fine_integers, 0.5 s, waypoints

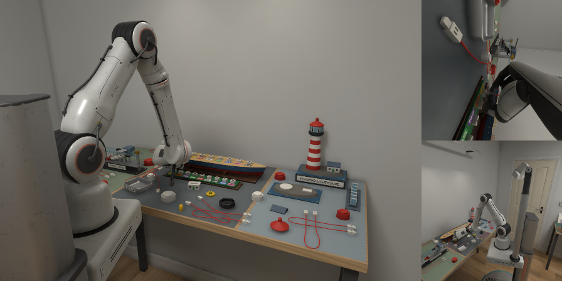R 652 -101 39, 80 -23 -56, 32 94 8, 0, tips 26 53 154, 27 80 156, 9 64 88, -15 62 78, -32 60 71. Base. Camera -574 -410 534, 95 11 -29, 11 -99 -2
65243,-10091,3866,4030,21255,-1027,0,2553,5270,15411,2663,7978,15649,925,6410,8814,-1484,6196,7830,-3186,6024,7114,0,0,0

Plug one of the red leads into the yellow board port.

65175,-10082,3585,4035,21263,-1032,0,2794,6720,14709,2812,6628,14950,925,6410,8914,-1484,6096,7930,-3103,6021,7122,-22,-55,0
